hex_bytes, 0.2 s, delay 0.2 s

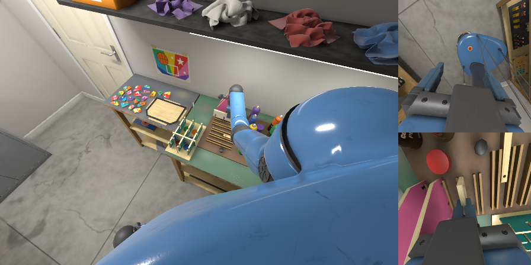R 208 786 629, 0 100 1, -41 1 -91, 8. L -261 856 -48, 0 100 0, 86 0 51, 94. Base. Head -28 58. Camera 1741, 0 85 53, 100 0 0

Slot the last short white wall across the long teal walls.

72D9DD76A8C0790802FFF800800800800800800000800800800800800
